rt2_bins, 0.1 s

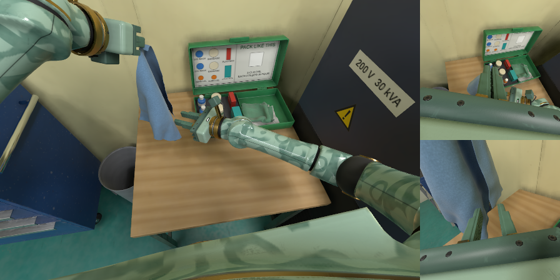R 525 -3 203, 60 77 -23, 78 -62 -1, 29. L 533 60 463, 73 -40 -56, -48 -88 0, 2. Base. Head -11 56. Camera 105 -14 687, 55 -11 -83, -20 -98 0

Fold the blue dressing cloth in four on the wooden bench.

0 131 131 127 128 128 128 189 128 128 128 128 128 128 245 128 128 128 128 128
